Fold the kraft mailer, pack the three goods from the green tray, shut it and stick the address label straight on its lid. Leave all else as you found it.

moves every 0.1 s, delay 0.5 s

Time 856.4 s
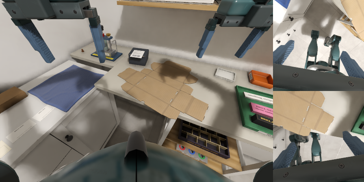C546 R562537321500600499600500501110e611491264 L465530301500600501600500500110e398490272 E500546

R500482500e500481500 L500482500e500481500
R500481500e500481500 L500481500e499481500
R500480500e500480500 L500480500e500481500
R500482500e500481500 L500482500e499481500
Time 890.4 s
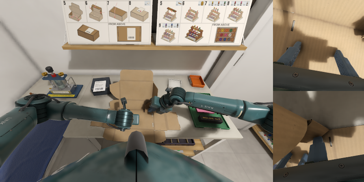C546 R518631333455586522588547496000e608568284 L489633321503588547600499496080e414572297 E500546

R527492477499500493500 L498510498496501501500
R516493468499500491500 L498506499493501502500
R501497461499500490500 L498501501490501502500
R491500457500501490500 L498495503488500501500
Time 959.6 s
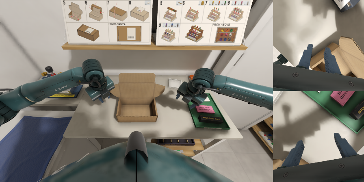C546 R567610333510597524568511427072e620554276 L458601333493597523571489570028e396562289 E500546

R540511504494528507500 L486490510492473493500e497492500
R536516504496521505500 L487491511494479494500e495487500
R532522504498511502500 L487492512497489497500
R522520503499504501500 L490494509
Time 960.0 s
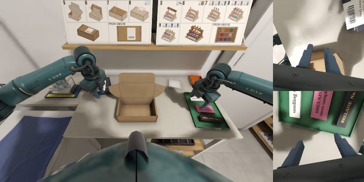C546 R585613335507599510530508405072e625552269 L451597337497600509535492593028e394559289 E500546

R509510501 L495497504
hold
hold
hold
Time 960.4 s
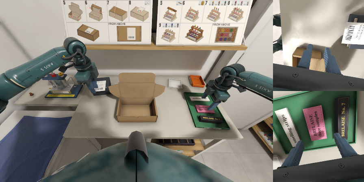C546 R601619337500600501494501400072e626553266 L445593341505600500501500600028e392555289 E500546

hold
hold
L501500499
hold
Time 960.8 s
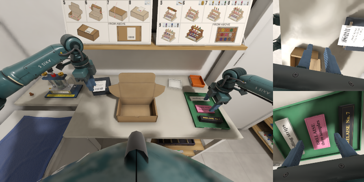C546 R605623337499600500492500400072e626554266 L443591343506600499500501600028e392554289 E500546

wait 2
R500516501
R500531501
R500531500
R500521500
R500511500
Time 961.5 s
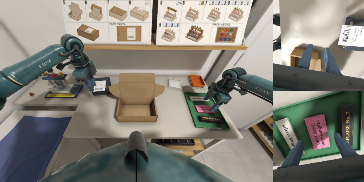C546 R605623337500600500492500400072e626554266 L443591343505600499501501600028e392554289 E500546

hold
hold
hold
R500500500500499500478
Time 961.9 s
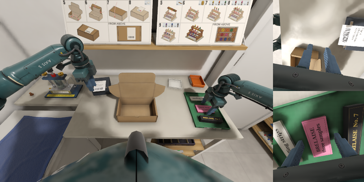C546 R605632337499600500492500400072e624557267 L443591343505600499501501600028e392554289 E500546

hold
hold
hold
hold
hold
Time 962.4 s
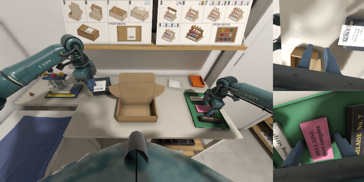C546 R605635337500600500492500400072e624558268 L443591343506600499501500600028e392554289 E500546

hold
hold
hold
R500499500
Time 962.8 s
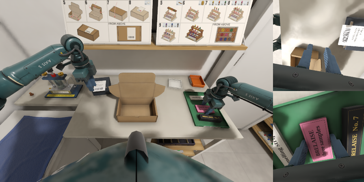C546 R605635337500600500493500400051e624558268 L443591343506600499501501600028e392554289 E500546

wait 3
R495478494
R489456489
R482449487
R477453488500499500500e506483494
R470457489e503486499
R464462490
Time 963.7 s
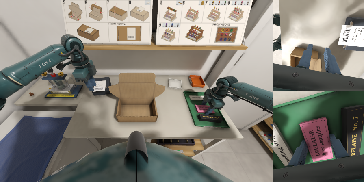C546 R605634337500600500493500400051e624558268 L443591343506600499501501600028e392554289 E500546

R457468491500499500500
R453474493
R450481495499499500500
R448486496
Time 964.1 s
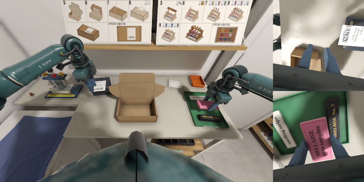C546 R598615332500600500494500400051e628551264 L443591343506600499501501600028e392554289 E500546

R446491497500499500500
R446496498
R446500499500499501500e471504533
R445504500
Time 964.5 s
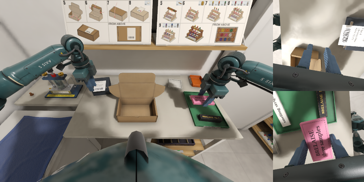C546 R580600328500600501495501400051e626549268 L443591343505600499501501600028e392554289 E500546

R446507501500499500500
R446510501500498500500
R447512503
R448515503500499501500
